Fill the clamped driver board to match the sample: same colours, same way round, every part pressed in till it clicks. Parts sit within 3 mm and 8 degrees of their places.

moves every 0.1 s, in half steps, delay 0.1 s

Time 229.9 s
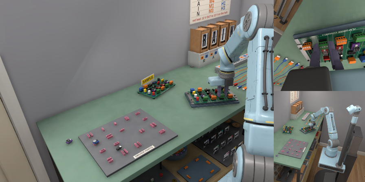C529 R594638475499600499400499494019e590540409

R500518500
R500522500
R498520500
hold
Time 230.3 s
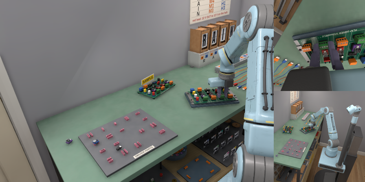C529 R594640475499600499400499494019e591540409

R498516500498500500500
hold
R498514500
R498506500
R498500500
R498498500
hold
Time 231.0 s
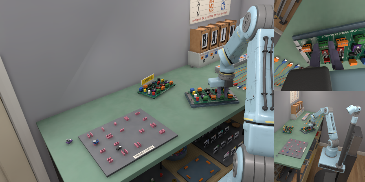C529 R594640475499600499400499494019e590540409

hold
R498498500500500500510
R498498500500500502505
hold
hold
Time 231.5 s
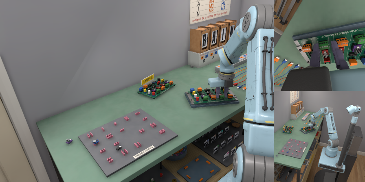C529 R594639475500600498400500494026e590540409

R500498500
hold
R500492500
R500478500
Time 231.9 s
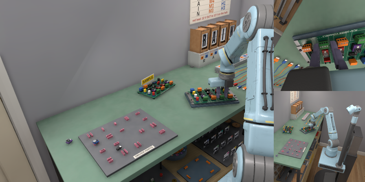C529 R594639475499600498400499494025e591540409

R485464491500494500503
R457452480500486500500
R430458470500474500500e474472461
R413474463500458500500e474474463
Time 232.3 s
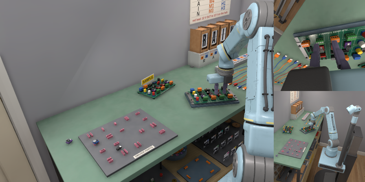C529 R590632473499600498401499489028e588537405

R411488462500444500500e475480469
R413494464500436500500e478484476
R415496465500434500500e479488480
R417500465500434500500e480490484
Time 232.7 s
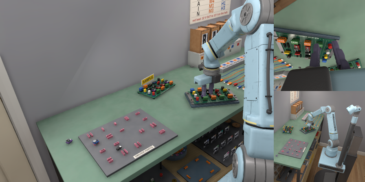C529 R571628465500600499412499452028e582532398

R419500466500436500500e482494489
R419500466498434500500
R417500465500434500500
R417502465500436500500
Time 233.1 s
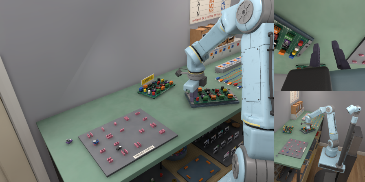C529 R553628457501600499447499415028e578530395

R419500466500434500500
R417500465500432500500
R417500463500434500500e484504509
R417500465498436500500
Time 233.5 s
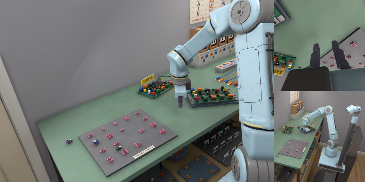C529 R535628449501600500495500400028e573530394

R419500466498434500500
R417500465500434500500
R419500466500436500500
R417502465500434500500e475516526
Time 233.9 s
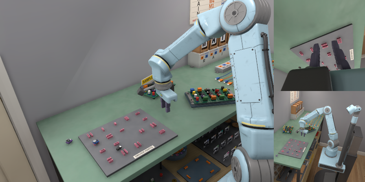C529 R517628441501600500544500410028e568531397

R417502465500434502500
R417500465500434502500
R419500466500436500500
R417500465500434500500
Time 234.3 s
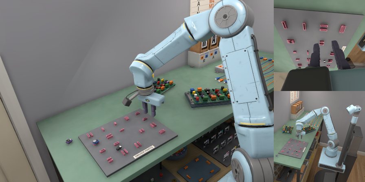C529 R501628434500600500579500438028e562535402

R415500463498432500500e456528533
R419500466500436500500e454530531
R419502466500436500500e449532526
R417500463500434500500e444534521
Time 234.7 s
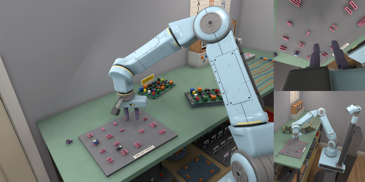C529 R481628425500600500600500490028e552541409

R415502465500436500500e438536518
R413504463500438500500e433538513
R412508460500446500500e428540508
R415514463500460500500
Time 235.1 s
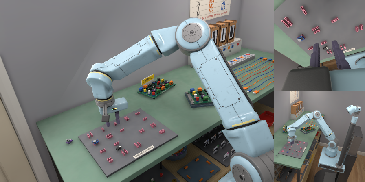C529 R462628416500600500592500539028e538549412

R432518472500474500500
R458520483500488500500
R481516493
R492508497
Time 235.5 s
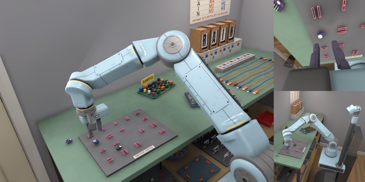C529 R447632410501600500582500558028e525556412

hold
hold
hold
hold
R500514500
